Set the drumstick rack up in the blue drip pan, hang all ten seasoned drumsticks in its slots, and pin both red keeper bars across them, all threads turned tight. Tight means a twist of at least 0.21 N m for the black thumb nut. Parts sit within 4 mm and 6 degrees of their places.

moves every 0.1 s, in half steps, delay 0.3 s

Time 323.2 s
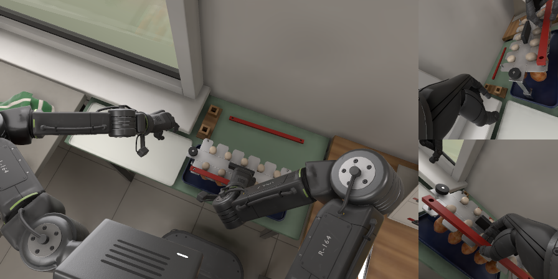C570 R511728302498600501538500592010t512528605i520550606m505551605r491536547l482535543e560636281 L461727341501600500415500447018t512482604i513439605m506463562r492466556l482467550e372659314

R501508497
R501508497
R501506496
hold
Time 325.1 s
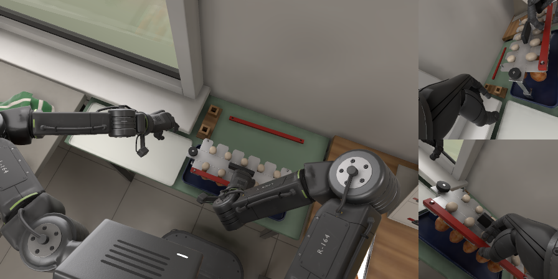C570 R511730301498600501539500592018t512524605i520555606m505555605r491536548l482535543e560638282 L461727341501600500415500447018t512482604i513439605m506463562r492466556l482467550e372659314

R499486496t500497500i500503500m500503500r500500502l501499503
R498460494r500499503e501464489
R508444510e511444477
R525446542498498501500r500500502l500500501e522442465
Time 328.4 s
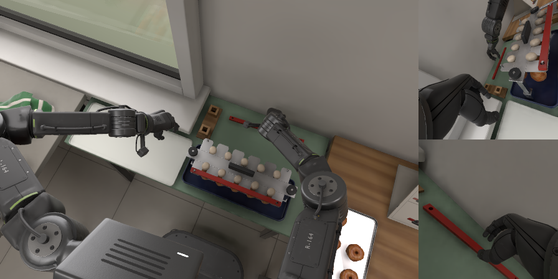C570 R544763363498600495534505594025t512521605i520558606m505558605r491534555l482533550e556678282 L461727341501600500415500447018t512482604i513439605m506463562r492466556l482467550e371659313

hold
hold
R501502496
hold
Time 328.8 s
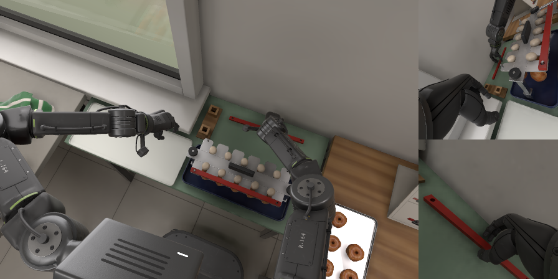C570 R544770363498600495534506594025t512521605i520558606m505558605r491534555l482533550e551684282 L461727342501600500415500447018t512482604i513439605m506463562r492466556l482467550e371659313

Ri500501500
Rt500506500i500494500m500495500
Ri500495500
Rt500506500i500494500m500495500
Rt500506500i500493500m500495500
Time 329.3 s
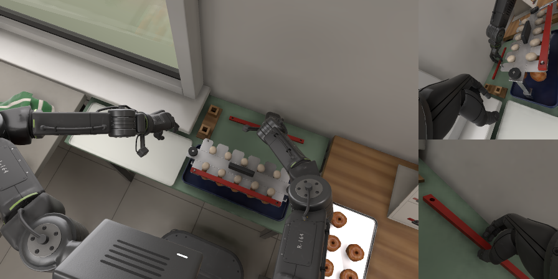C570 R544770364498600495534505594024t512521605i520557605m505558605r491534555l482533550e551684282 L461727341501600500415500447018t512482604i513439605m506463562r492466556l482467550e372659314

Rt500500499i500493500m500495500
Ri500492500m500495500
Rt501506498i499496498m500499499
Rt501513497i499496497m500498498r500500499l500500499
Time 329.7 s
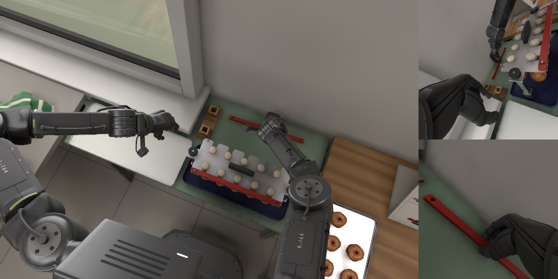C570 R544770364498600495535505594012t512527605i520552606m505552606r491534555l482533550e551684282 L461727341501600500415500447018t512482604i513439605m506463562r492466556l482467550e372659314

Rt501515496r500500497l501500498
Rt501512497i499495498m500497498
Rt501510497m500496498l501501498
Ri499493498r500500498l501500498
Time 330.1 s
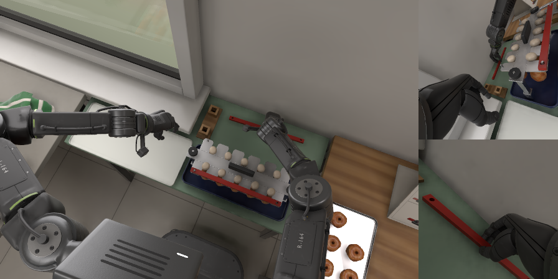C570 R544770364498600495535505594010t512528604i520550606m505551605r491534554l482533549e551684282 L461727341501600500415500447018t512482604i513439605m506463562r492466556l482467550e372659314

Rr500500498l500500498
hold
Rr500500498l500500498
hold
R500498494
R498482494r500501498l500501499
R499458496
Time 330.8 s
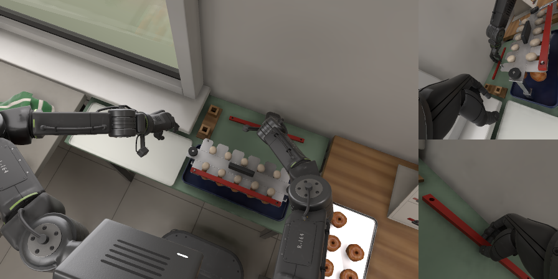C570 R544770364498600495535505594010t512528604i521550605m505551605r492534550l482533545e551684282 L461727341501600500415500447018t512482604i513439605m506463562r492466556l482467550e372659314

R498424501502502499500e537444504
R496396501502504499500e546426504
R492376503502504499500e544416504
R489366499502504499500t502510497i498494498r500501499l500501499e544416498
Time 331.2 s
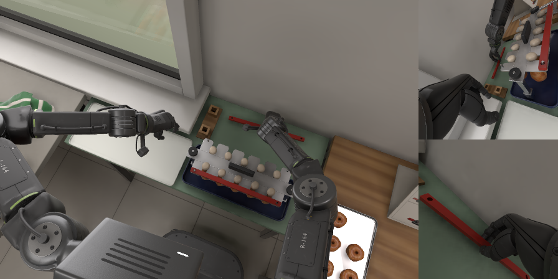C570 R543767364498600495535505594010t512528604i521550606m505551605r492534548l482534544e553682282 L461727342501600500415500447018t512482604i513439605m506463562r492466556l482467550e372659314

R483366487502504499500e544416492
R472372467e544416485
R459390440e544422479
R448408414e545432472
